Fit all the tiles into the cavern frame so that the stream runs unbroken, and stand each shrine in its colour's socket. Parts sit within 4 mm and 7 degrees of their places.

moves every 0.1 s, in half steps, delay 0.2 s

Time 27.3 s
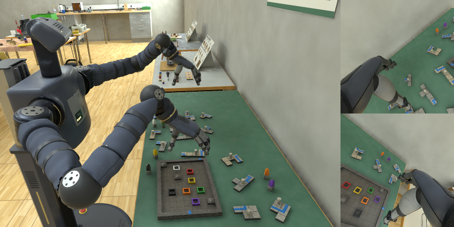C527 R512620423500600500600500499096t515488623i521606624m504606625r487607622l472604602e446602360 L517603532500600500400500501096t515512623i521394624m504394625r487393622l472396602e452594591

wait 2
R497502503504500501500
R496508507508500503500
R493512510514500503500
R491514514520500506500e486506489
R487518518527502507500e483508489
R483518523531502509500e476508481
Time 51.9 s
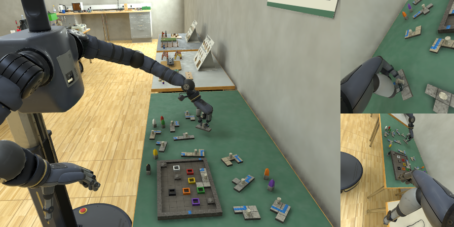C527 R435614363501600500552500586096t515488623i521606624m504606625r487607622l472604602e357597360 L540664536501600500418500557002t515466624i516443626m506456566r491460558l479459553e453584580

L453500392499524501500e513508476
L451500391500526500500m500499499r500498499e516508470
L451500391500526500500e519508465
L453500392499524499500e519510459
L451500391497524500500e519510453
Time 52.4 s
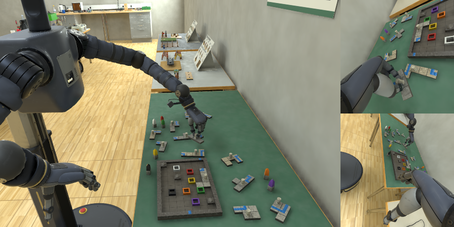C527 R435615363501600500552500586096t515488623i521606624m504606625r487607622l472604602e357597360 L527662506501600500433500574002t515466624i516443626m507456563r490459556l478458551e457585575

L451500391499524501500
L453498392500524500500
L451500394500526500500
L450500392500526500500
L451500391499524499500e516508425
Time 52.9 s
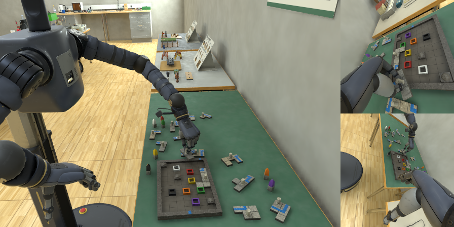C527 R435615363501600500551500586096t515488623i521606624m504606625r487607622l472604602e357597360 L514662476501600499452501588002t515466624i516443626m507455563r490458556l478458551e462588561

L453498392499524499500e515504421
L454498394500524500500t503481494r500499500e509506415
L454500394500524500500e503508410
L453500398499522499500
L460506413499520499500
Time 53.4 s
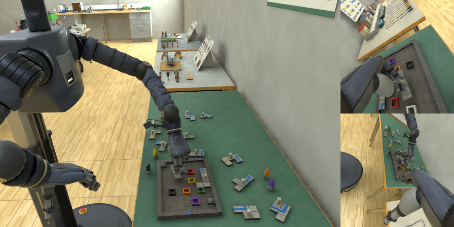C527 R435615363501600500551500586096t515488623i521606624m504606625r487607622l472604602e357597360 L500662443501600499476501597002t515466624i516443626m507455563r490457556l478458551e466591535

L471512433499516499500e478526435
L482518459500510500500e476528456
L490522482
L497518494
L500512500
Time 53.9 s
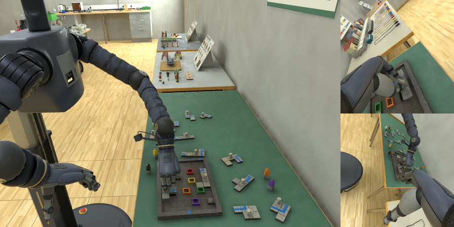C527 R435615363501600500551500586096t515488623i521606624m504606625r487607622l472604602e357597360 L491666424501600499491501600002t515466625i516443626m507455563r490457556l478458551e462596519

hold
L500502500
L500500500
hold
hold
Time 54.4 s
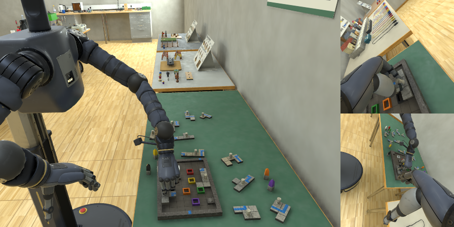C527 R435615363501600500551500586096t515488623i521606624m504606625r487607622l472604602e357597360 L491668424501600499491501600002t515466625i516443626m507455563r490457556l478458551e461597518

L501498499500498500500
L503500494501496499500
L501504496
L500506497500498500500
L499508499
L500508500500500500500
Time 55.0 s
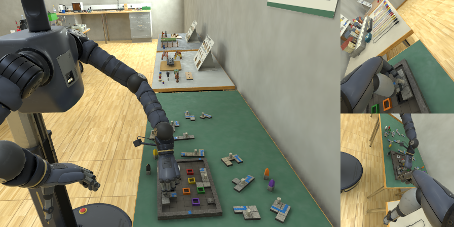C527 R435615363501600500551500586096t515488623i521606624m504606625r487607622l472604602e357597360 L492669423501600499489501599002t515466625i516443626m507455563r490457556l478458551e461597517

L499508501
L499508501500502500500
L499510504
L499508504500502500500
hold
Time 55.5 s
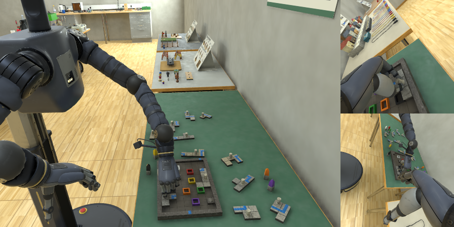C527 R435615363501600500551500586096t515488623i521606624m504606625r487607622l472604602e357597360 L491671423501600500490501599002t515466625i516443626m507455563r490457556l478458551e460598516

Lt504482494i503516494
L500500500
hold
Lt502486495i501513495
Lt500495499i499504499
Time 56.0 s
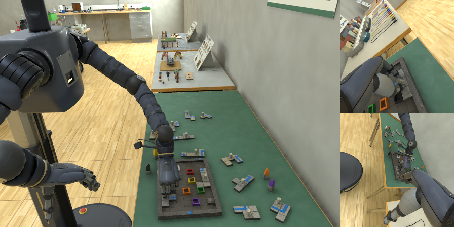C527 R435615363501600500551500586096t515488623i521606624m504606625r487607622l472604602e357597360 L491672424501600500490501600002t516466625i518442626m507455563r490457556l478458551e460599517

Lt499501500i499499500
Lt500502500i500498500
Lt500503500i500497500
Lt500504500i500496500
Li499496500m500501505r500502503l500502504
Lt500501500m500501504r500503504l500501503
Li499499499m500501504r500501505l501502506
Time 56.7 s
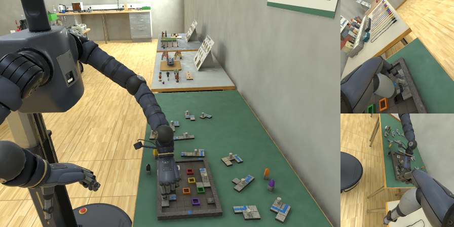C527 R435615363501600500551500586096t515488623i521606624m504606625r487607622l472604602e357597360 L491672424501600500490501600010t515471625i517437626m507456564r490457557l478459552e460599516

Lm500500507r500501503
L500498500l500500503
L500486500i499500500r500500502l500500502
L500474503m500500502r500500502l500500502
L504466510500494500500
